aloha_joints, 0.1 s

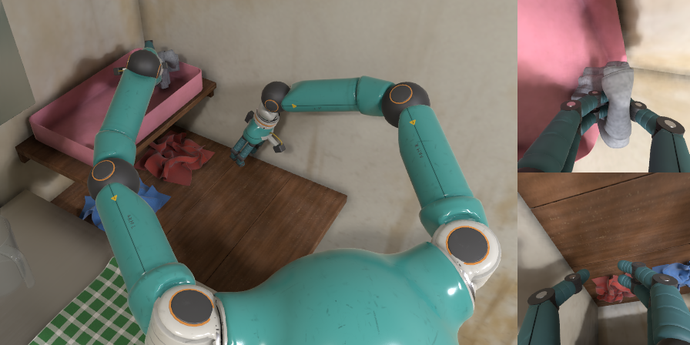R joints 121 39 -107 71 -68 50 109, 648 -28 942, 29 23 -93, -54 84 4, 40, tips 0 -29 146, 12 28 147, -12 28 147. L joints 105 40 -55 44 -119 49 23, 847 167 1122, 84 -15 -53, 53 -5 85, 10, tips 0 33 145, 12 6 144, -12 5 143. Torso joints 442. Base. Camera -352 259 1848, 70 -22 -68, -29 -96 2
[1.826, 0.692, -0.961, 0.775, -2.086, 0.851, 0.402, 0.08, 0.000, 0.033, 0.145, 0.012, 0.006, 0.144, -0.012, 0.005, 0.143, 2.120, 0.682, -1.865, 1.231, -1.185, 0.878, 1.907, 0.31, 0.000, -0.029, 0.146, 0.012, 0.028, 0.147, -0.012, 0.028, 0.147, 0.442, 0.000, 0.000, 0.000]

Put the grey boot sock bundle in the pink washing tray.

[1.796, 0.699, -0.970, 0.803, -2.077, 0.879, 0.413, 0.00, 0.000, 0.027, 0.144, 0.012, 0.010, 0.141, -0.012, 0.009, 0.142, 2.118, 0.682, -1.865, 1.231, -1.185, 0.877, 1.905, 0.32, 0.000, -0.029, 0.146, 0.012, 0.028, 0.147, -0.012, 0.028, 0.147, 0.442, 0.000, 0.000, 0.000]
